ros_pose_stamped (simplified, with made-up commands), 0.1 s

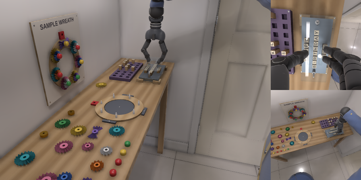R 789 -486 95, 1 0 -100, -95 -30 -1, 39, tips 0 -32 176, 15 30 178, -15 30 178. Base. Camera 218 540 478, 51 -74 -45, -83 -56 0
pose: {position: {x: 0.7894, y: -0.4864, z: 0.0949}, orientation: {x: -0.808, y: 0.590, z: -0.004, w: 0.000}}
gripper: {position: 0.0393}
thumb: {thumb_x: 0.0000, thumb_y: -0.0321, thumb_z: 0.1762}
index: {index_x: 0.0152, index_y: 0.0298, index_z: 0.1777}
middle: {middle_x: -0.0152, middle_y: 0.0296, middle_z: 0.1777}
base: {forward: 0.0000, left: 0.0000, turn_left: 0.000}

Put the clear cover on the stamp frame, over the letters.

pose: {position: {x: 0.7896, y: -0.4864, z: 0.0929}, orientation: {x: -0.808, y: 0.590, z: 0.000, w: 0.003}}
gripper: {position: 0.0244}
thumb: {thumb_x: 0.0000, thumb_y: -0.0144, thumb_z: 0.1708}
index: {index_x: 0.0152, index_y: 0.0159, index_z: 0.1737}
middle: {middle_x: -0.0152, middle_y: 0.0157, middle_z: 0.1737}
base: {forward: 0.0000, left: -0.0001, turn_left: 0.000}
